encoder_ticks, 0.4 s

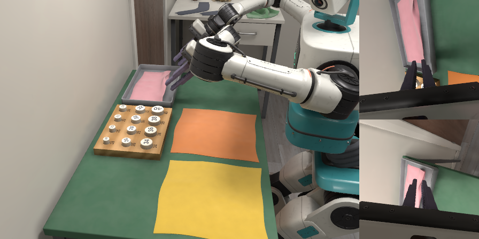R joints 108 55 -105 117 -118 55 -28, 574 -181 924, 67 21 -71, -70 -12 -70, 14. L joints 105 15 -100 109 -122 87 15, 537 22 924, 70 5 -71, -70 -12 -70, 15. Torso joints 255. Base. Camera 200 1015 1468, 25 -80 -55, -95 -30 0
3273,2676,848,3384,707,2672,1726,14,3247,2223,910,3294,655,3036,2223,15,255,0,0,2048

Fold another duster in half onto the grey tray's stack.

3276,2681,849,3392,714,2680,1725,39,3248,2226,917,3298,668,3039,2222,40,255,0,0,2048
